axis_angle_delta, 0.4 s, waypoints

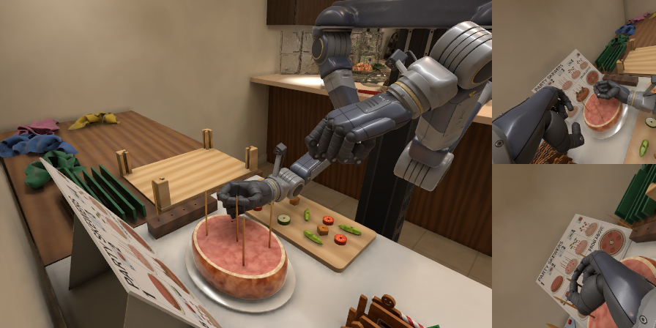R 647 -41 167, 75 63 18, 64 -77 0, 0, tips 17 38 106, 19 52 108, 6 45 63, -10 42 56, -22 42 51. L 559 109 283, 4 -24 -97, -81 56 -18, 14, tips 17 -27 106, 17 -68 108, 6 -44 75, -10 -40 66, -21 -39 60. Base. Camera 965 328 489, -62 -66 -43, -73 68 1

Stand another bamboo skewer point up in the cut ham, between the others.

right rotation: -0.14 0.68 -0.72 0.7; gripper: 0.2; thumb: 0.0 -0.6 0.0; index: 0.0 0.7 0.0; middle: 0.0 0.0 0.1; ring: 0.0 -0.1 0.1; little: 0.0 0.0 0.1
left position: 0.0 0.0 0.0; gripper: 1.4; thumb: 0.0 0.0 0.0; index: -0.1 0.0 0.0; middle: 0.0 -0.1 0.0; ring: 0.0 0.0 0.0; little: 0.0 -0.1 0.0
base: 0.0 0.0 0.0
